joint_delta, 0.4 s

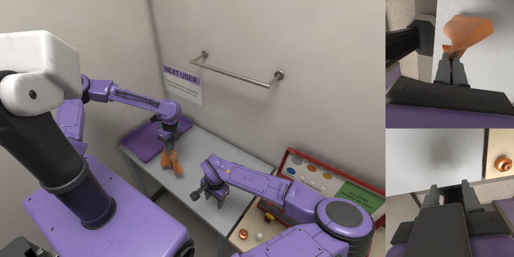R joints 97 37 70 125 60 88 -113, 360 -77 902, 0 0 -100, -9 -100 0, 47. L joints 125 45 47 113 -38 -88 -17, 423 200 962, -20 2 -98, 98 -9 -20, 7. Torso joints 768. Base. Camera 34 -278 1638, 56 48 -68, 60 -80 -7

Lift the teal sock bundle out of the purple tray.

R500500500500500499500500 L484469506504499529515499 B500500500
